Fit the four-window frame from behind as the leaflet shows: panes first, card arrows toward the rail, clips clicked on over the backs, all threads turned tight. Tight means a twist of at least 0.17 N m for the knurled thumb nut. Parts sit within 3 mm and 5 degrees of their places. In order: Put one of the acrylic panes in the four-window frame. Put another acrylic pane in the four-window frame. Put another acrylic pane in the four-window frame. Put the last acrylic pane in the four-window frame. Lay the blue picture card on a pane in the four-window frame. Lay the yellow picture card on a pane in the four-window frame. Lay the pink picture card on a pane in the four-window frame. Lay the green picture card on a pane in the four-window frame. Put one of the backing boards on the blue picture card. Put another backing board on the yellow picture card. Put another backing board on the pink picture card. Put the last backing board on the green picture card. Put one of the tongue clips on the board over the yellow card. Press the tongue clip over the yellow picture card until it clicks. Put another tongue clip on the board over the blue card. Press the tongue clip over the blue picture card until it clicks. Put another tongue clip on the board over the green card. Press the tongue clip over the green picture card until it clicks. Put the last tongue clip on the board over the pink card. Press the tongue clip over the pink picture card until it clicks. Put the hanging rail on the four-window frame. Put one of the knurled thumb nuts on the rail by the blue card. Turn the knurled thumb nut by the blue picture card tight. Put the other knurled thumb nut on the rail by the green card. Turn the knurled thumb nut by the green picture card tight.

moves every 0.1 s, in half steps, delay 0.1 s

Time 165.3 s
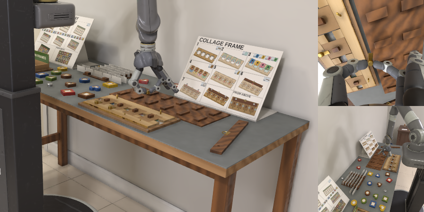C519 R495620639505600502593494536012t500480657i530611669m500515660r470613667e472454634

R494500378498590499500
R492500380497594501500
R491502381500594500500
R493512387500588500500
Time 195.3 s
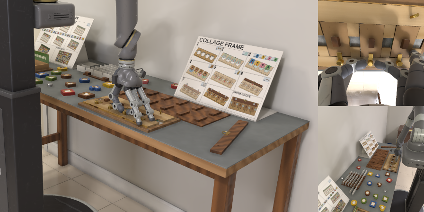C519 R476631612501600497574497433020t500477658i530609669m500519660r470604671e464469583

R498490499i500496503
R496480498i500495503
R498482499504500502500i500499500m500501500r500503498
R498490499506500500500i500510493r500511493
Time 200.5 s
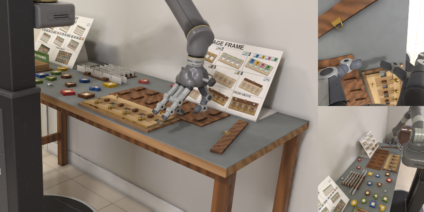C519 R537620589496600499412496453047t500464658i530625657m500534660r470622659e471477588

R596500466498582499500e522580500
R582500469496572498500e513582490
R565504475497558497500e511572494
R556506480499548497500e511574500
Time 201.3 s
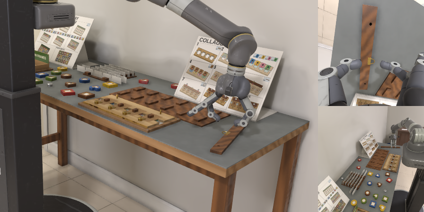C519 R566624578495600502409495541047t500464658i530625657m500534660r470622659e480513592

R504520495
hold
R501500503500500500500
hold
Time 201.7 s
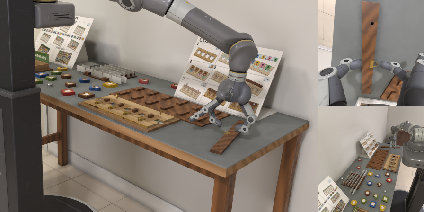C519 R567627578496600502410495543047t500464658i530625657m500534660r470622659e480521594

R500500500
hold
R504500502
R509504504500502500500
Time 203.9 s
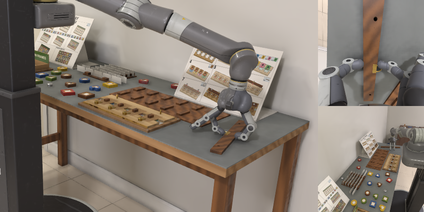C519 R569635578496600502410496544033t500470658i530625657m500526660r470621660e481537604

Rt500500499m500497499
Rt500502498i500498502m500495497r500501499
Rt500504498i500497503m500495497r500499500
Ri500496503m500494497r500499501
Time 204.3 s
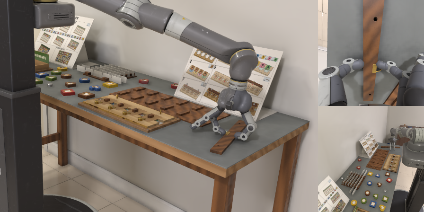C519 R569635578496600502410496544031t500470658i530624658m500524660r470620661e481537604

R498496499t500505498i500496503m500493497e501490487
R500490500i500496503m500492497r500501499e498480478
R500486500t500506498i500493505m500491496r500499501e498476473
R501476503i500492506m500490496
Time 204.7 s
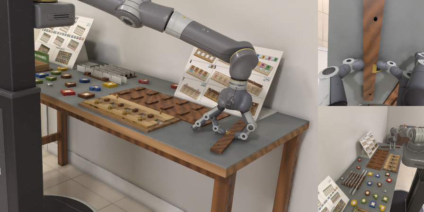C519 R569634578496600502410496544031t500470658i530618662m500524660r470618662e481533600

R500462500t500507497i500493505r500497502
R494450504500494500500t500508497i500494504m500488495
R485442509502480501500
R479440515502470501500t500509496i500496502m500487494r500495503
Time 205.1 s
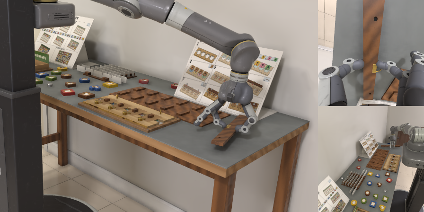C519 R569627579496600501410496543031t500470658i530610668m500524660r470615665e479524593

R467456523500454500500i500496502m500486493r500494504
R451480534502432501500i500497502m500485493r500493505
R440496545502416501500t500510496i500497502m500484493r500493504
R434498549502406501500
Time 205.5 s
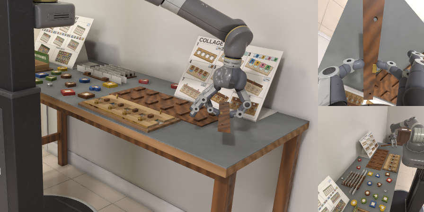C519 R561618584496600500400496507031t500470658i530606670m500524660r470610669e474509580

R431498551501402503500t500511495i500496502m500483492r500496502
R429500551501400503500t500512495i500496502m500482491r500496502
R431500551502400501500t500512494i500496502r500495503e465490459
R432500550502402501500i500496502m500481490r500495503e466498462
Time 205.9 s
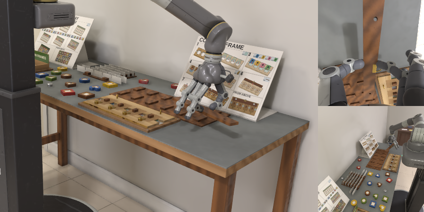C519 R547617595497600497422496437031t500470659i530602673m500524661r470603672e466501571

R432498550502402501500e478474480
R431498551499402502500t500513493i500497502m500479489r500496502e493436506
R431498551499402502500e506416528
R431500551501402503500i500497501r500497501e509412541
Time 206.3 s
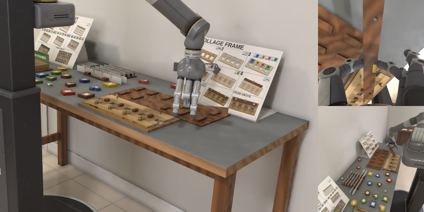C519 R532617606500600495488495401031t500470659i530598675m500524661r470598675e461494567

R431500547501400503500e507422540
R431498547502402501500e502442531
R430498549502402501500e498458521
R430498549499400502500e496472514
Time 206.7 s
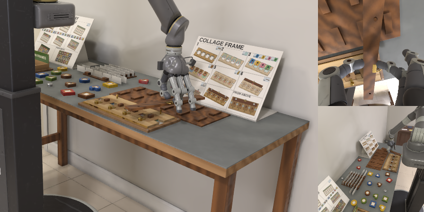C519 R515617618504600497567495426031t500470659i530595676m500524661r470595676e462475576

R431500547499400502500e500472520
R430500549501402503500e500480515
R433498548502402501500e497494501
R433500548500402500500e505488515
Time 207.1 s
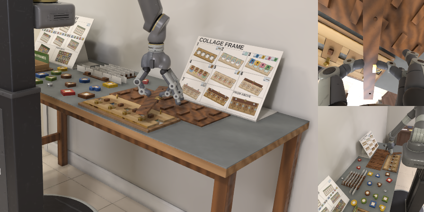C519 R501617628505600499599495485031t500470659i530595676m500524661r470595676e462471579

R433502548500404500500e511484526
R434504549499406502500e511498515
R445510538499422502500e513516505
R467524523499452502500e517528501
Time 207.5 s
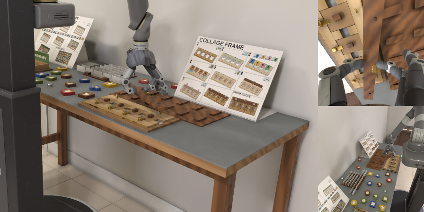C519 R485618640504600503578495563031t500470659i530595676m500524661r470595676e464471582

R485530511500478500500e516532502
R496520505502492501500
R500508500
hold
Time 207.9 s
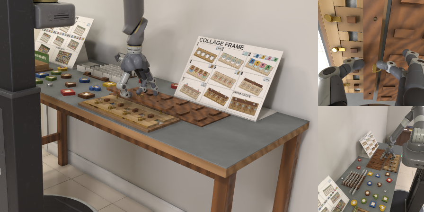C519 R482623642503600504566495575031t500470659i530595676m500524661r470595676e467475582

R500502500
hold
hold
hold
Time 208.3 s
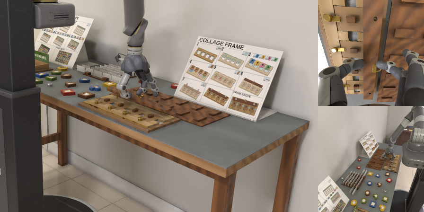C519 R482624642503600504566495575031t500470659i530595676m500524661r470595676e467476582

R497504501497500497500
R497508501
R497508501499500497500
R501506498
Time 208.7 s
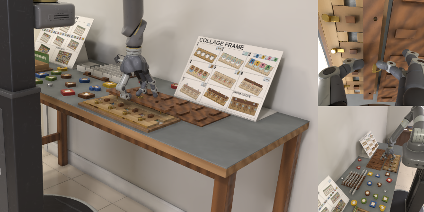C519 R482625642505600502566495575031t500470659i530595676m500524661r470595676e468477582

R501508498
R500510500
R499512502
R500514500
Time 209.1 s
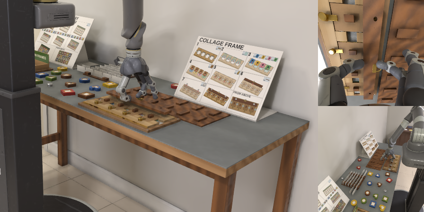C519 R482627642505600502566495575031t500470659i530595676m500524661r470595676e469479582

R500514500e504518495
R500512500e502518494
R500508500
hold
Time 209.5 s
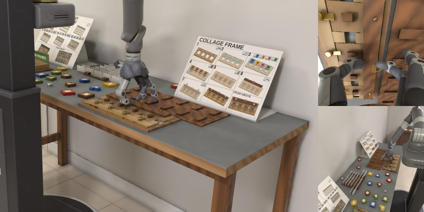C519 R482630642505600502566495575031t500470659i530595676m500524661r470595676e469482582

R500500500
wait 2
Rt500510495m500484492r500499500
Rt500504499m500494498r500499500
Rt500499500m500501500r500501500
Rt500498500m500502500r500501500
Rt500496500m500504500
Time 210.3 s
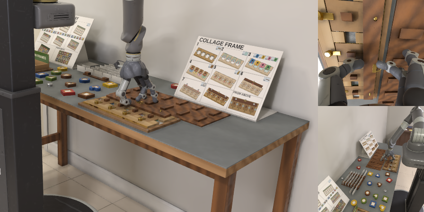C519 R482630642505600502566495575032t500470659i530595676m500525661r470596676e469482582

Rt500495500i500508496m500507500r500508496
Rt500498500i500519490m500505500r500517491
Rt500499499i500520488m500503499r500519489
Rt500500499i500518488r500516489
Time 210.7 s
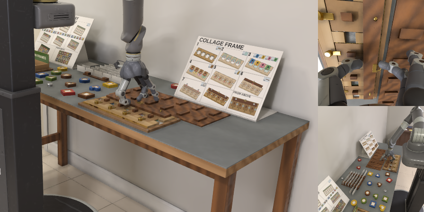C519 R482630642505600502566495575041t500467658i530611667m500530661r470611668e469482582

Ri500512491r500512491
R500498500i500507494r500509493
R500480500i500503497r500505495
R500462500499500502500t500501500i500502498r500502498e490458509
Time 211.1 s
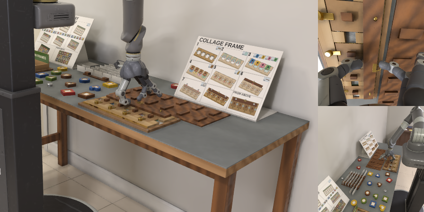C519 R482628642505600502566495575041t500467657i530623659m500531660r470622659e469480582

R500454500496500505500r500503497e490450518
R500456500494500508500i500501499r500503497e492452520
R502472501497500507500r500505496e494468515
R502488501
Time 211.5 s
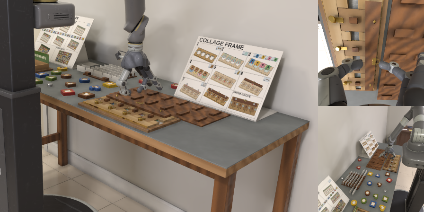C519 R482620642501600500566499575040t500467657i530624657m500531660r470621660e467472585

Rr500503497
hold
R499500502
hold
R497500503500498500500t500504500m500496500
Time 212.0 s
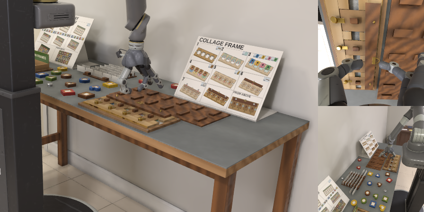C519 R482619642500600500567500575040t500467657i530624657m500531660r470624657e467471586

R487500516500486500500t500503500i500499501m500496499r500499501
R473500534500470500500i500501500m500497500r500501500
R453500561501452498500t500503499i500499501m500495498r500499501e525512530
R436502582503436499500t500507497i500494505m500488495r500495505e535520547
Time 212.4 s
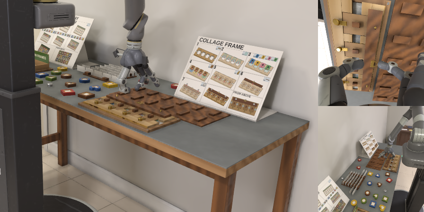C519 R479619646500600500557500582034t500470657i530625657m500527659r470625657e469471588

R427502593503426499500t500501500i500499500m500498500r500499500e542524565
R425500597503422499500t500499501i500505496m500504502r500503497e543524579
R423502598502420501500i500507494e543526589
R423502598502420501500r500502498e540528601
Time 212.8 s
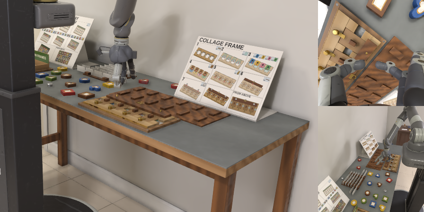C519 R462620669500600502499498600029t500472657i530620661m500524659r470624658e480477607

R424502600502420501500i500504496m500501501e535526610
R423500596502420501500i500502498e523524616
R416500588503418503500i500502498e514522616
R415500575503420503500i500504497e506518611
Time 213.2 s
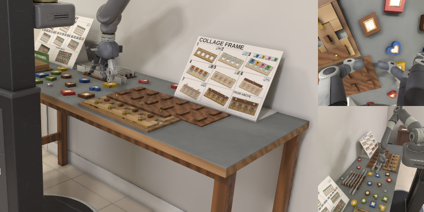C519 R444620690498600503440497580032t500471657i530622659m500526660r470624657e486483633

R436502545502444501500e496504587
R461502516502470501500i500502498e480472574
R475500503501480503500e457426593
R478498502501482503500e442416604
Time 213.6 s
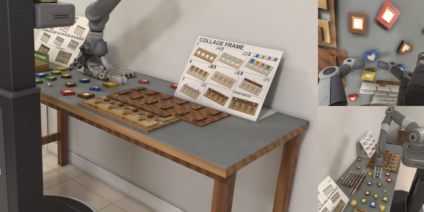C519 R432621699496600502414496552032t500471657i530625656m500526660r470624657e481476654

R478498506500484500500e444436589
R477498503500484500500e449456572
R478498502499482502500e453466561
R478498502499480502500e458474554
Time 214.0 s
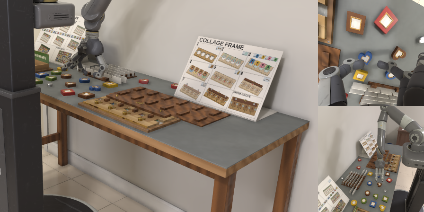C519 R427620700496600502409495541032t500471657i530625656m500526660r470624657e472467668

R475500503500482500500e460480549
R473500502500480500500e459482548
R462500504499470502500e438478565
R446500506499458502500e418476583
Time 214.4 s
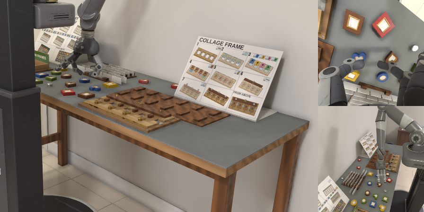C519 R422620700495600501404495527032t500471657i530625656m500526660r470624657e463462680

R436500508500452500500e406480585
R434500507500450500500e401482576
R435500505499450502500e392484568
R435500505499450502500e386484561
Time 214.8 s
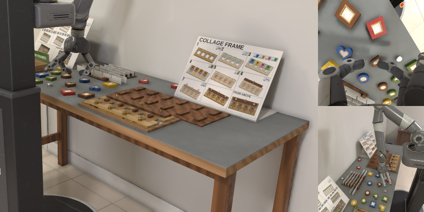C519 R409620702494600499401494492032t500471657i530625656m500526660r470624657e444458697

R430500506499448502500e380486554
R430500508499446502500e378490545
R429504509499444502500e374494537
R427508509499444502500e374500528
